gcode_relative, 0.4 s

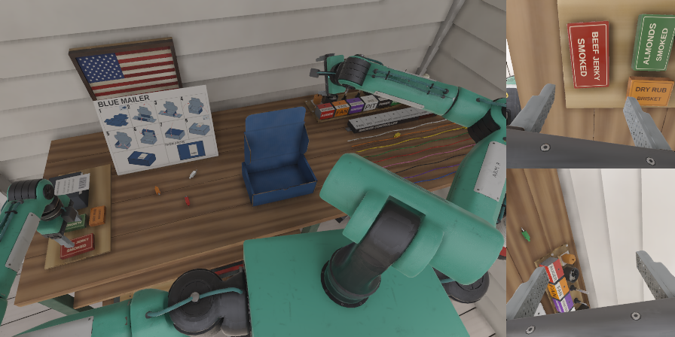R 751 -179 367, 83 9 -56, 55 10 83, 100. L 388 668 109, 1 0 -100, 100 1 1, 78. Base. Camera -65 179 893, 63 -10 -77, -13 -99 2

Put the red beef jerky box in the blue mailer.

T2 G91 G1 X0.2 Y0.3 Z-15.9 A0.2 B0.0 C10.3 S75.5
